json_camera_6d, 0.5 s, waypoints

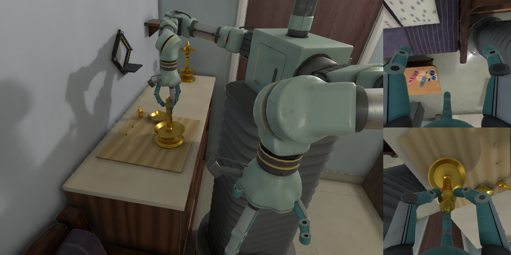R -91 -95 962, -4 85 53, -35 -51 79, 32, tips 0 -24 146, 21 12 146, -21 12 146. L 117 177 426, -4 84 54, -27 -53 81, 142, tips 0 82 147, 71 -41 147, -71 -41 147. Base. Camera 624, 5 -84 -53
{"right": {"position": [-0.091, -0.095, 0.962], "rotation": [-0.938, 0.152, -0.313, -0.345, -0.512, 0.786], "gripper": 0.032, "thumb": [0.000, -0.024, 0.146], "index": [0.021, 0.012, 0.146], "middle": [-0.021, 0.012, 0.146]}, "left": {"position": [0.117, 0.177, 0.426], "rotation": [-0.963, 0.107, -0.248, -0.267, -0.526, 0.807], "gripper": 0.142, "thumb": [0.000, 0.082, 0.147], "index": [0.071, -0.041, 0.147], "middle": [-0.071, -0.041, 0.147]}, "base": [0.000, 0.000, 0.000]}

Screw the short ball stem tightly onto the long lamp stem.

{"right": {"position": [-0.091, -0.095, 0.962], "rotation": [-0.612, -0.444, 0.655, 0.790, -0.297, 0.536], "gripper": 0.017, "thumb": [0.000, -0.011, 0.141], "index": [0.006, 0.004, 0.139], "middle": [-0.006, 0.003, 0.139]}, "left": {"position": [0.117, 0.177, 0.426], "rotation": [-0.963, 0.106, -0.249, -0.267, -0.525, 0.808], "gripper": 0.142, "thumb": [0.000, 0.082, 0.147], "index": [0.071, -0.041, 0.147], "middle": [-0.071, -0.041, 0.147]}, "base": [0.000, 0.000, 0.000]}
